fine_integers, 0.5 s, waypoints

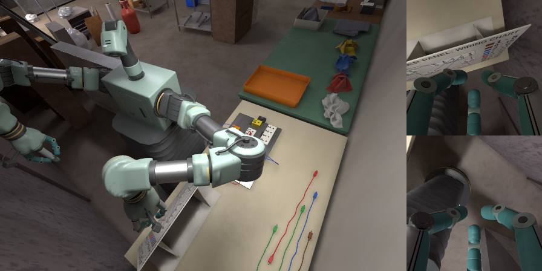R 436 -119 401, 0 0 -100, 0 -100 0, 23, tips 0 -19 146, 17 9 147, -17 10 147. L 409 339 361, 14 3 -99, 97 19 15, 22, tips 0 19 147, 17 -10 147, -16 -10 147. Base. Camera 408 598 947, -47 -37 -80, -51 85 -10
43603,-11919,40110,-31400,46,-7,2258,0,-1895,14632,1685,942,14659,-1690,997,14684,40865,33859,36146,19305,23515,1689,2213,0,1894,14699,1656,-973,14679,-1647,-958,14655,0,0,0

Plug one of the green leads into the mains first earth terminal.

43590,-11919,40119,-31400,45,-18,2266,0,-1903,14632,1697,938,14655,-1658,979,14669,39044,39437,35974,10756,28259,3660,2205,0,1853,14699,1643,-974,14682,-1631,-960,14658,-11,-4,-2
